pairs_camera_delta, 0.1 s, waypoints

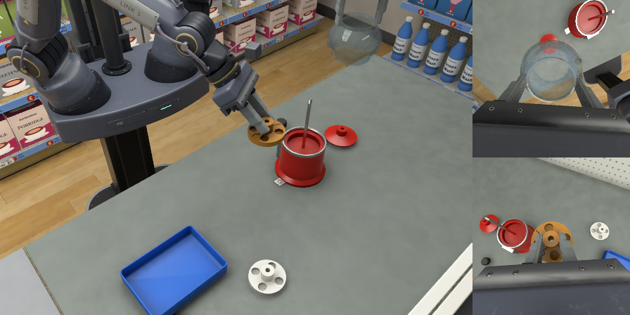R 59 -72 849, 61 69 39, -32 66 -68, 26. L 285 -323 963, 0 72 70, -99 8 -8, 84. Base. Camera 1590, 0 -72 -70

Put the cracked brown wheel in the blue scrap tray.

R: position x=-49 y=+61 z=-12 rotation rx=+0.1 ry=+4.3 rz=+4.9 grip=-12 | L: position x=+0 y=+0 z=+0 grip=-4 | base forward=+0 left=+0 turn_left=+0.0
